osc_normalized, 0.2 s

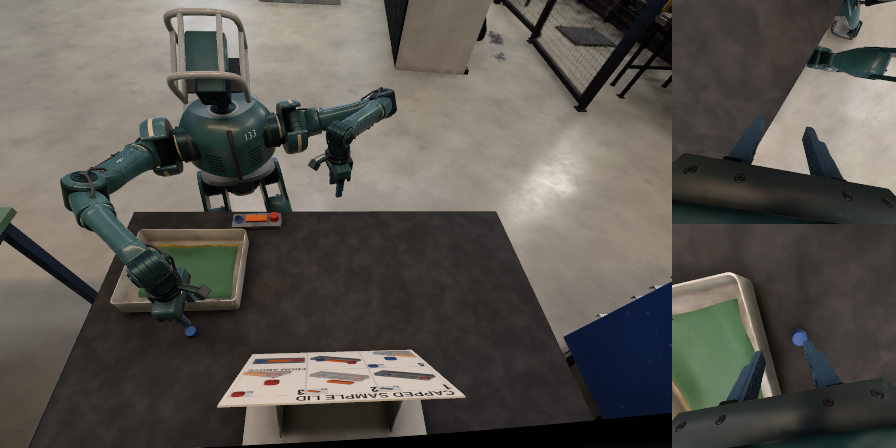R 584 -197 96, 0 4 -100, 97 -25 -1, 50. L 309 289 122, 0 -1 -100, -100 0 0, 50. Base. Camera 979 8 863, -56 25 -79, 33 94 6

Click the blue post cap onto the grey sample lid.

[0.089, -0.086, -0.121, -0.052, 0.010, 0.000, 0.09, 0.000, 0.000, 0.000, 0.000, 0.000, 0.000, 0.08, 0.000, 0.000, 0.000]
